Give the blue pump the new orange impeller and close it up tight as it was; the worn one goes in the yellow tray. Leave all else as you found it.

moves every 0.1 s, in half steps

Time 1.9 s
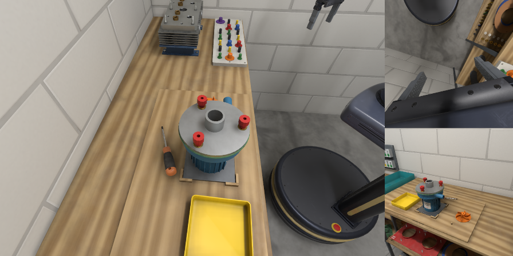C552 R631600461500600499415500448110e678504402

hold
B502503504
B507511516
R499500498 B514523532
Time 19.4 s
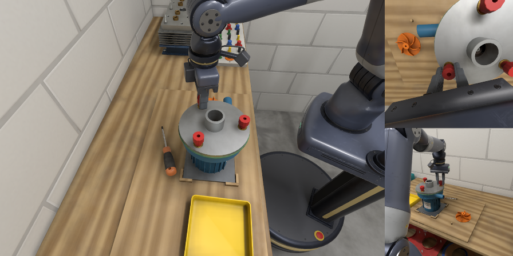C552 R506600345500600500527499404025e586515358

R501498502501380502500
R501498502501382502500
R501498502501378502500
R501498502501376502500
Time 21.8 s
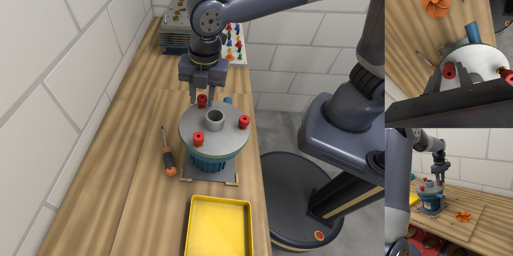C552 R506600345500600500595500468035e586515358

R504498502499620498500
R503498500499622498500
R501500502500620500500
R501498502498620501500
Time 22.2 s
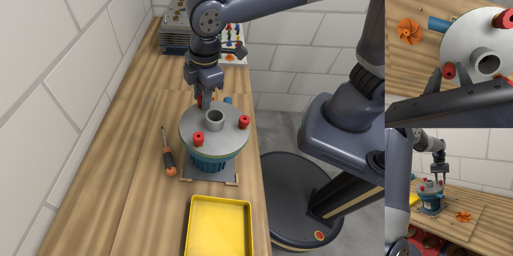C552 R506600345500600500534500406035e586515358

R503498500498620501500
R503498500500620500500
R503500500500622500500
R501498502498620501500
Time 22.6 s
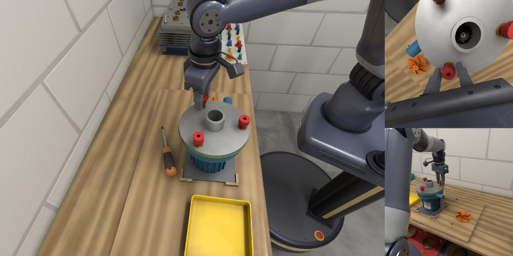C552 R506600345500600500457500410035e586515358

R503498503498620501500
R503498503500620500500
R503498500500618500500
R502498499498620501500
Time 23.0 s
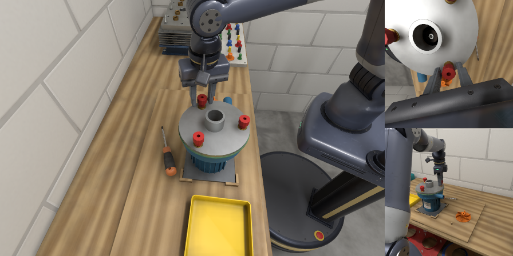C552 R506600345500600500401500488035e586515358

R503498500498620501500
R503498503498620501500
R501500502498602501465
R501500502500522500500
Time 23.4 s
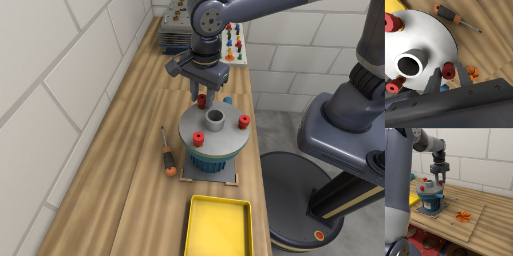C552 R506600345500600500420500560031e586515358

R503498500500432500500
R503498500500388500500
R501498502500378500500
R501498502500376500500
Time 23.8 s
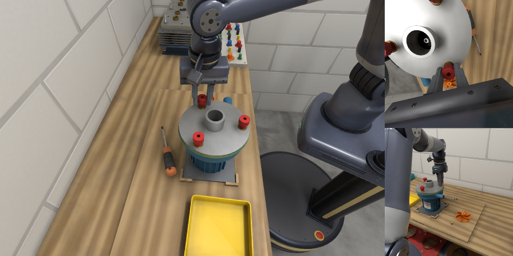C552 R506600345500600500400500496025e586515358

R501498502500378500500
R501498502501382502500
R501498502501380502500
R501498502503378500500
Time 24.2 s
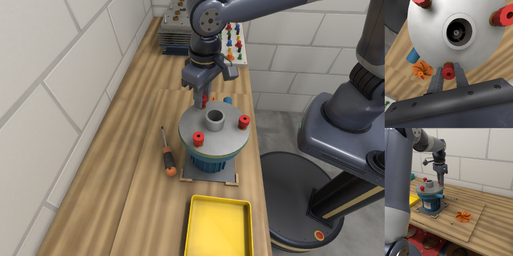C552 R506600345500600499441500420025e586515358

R501498502501376502500
R501498502501380502500
R501498502501378502500
R501498502501378502500
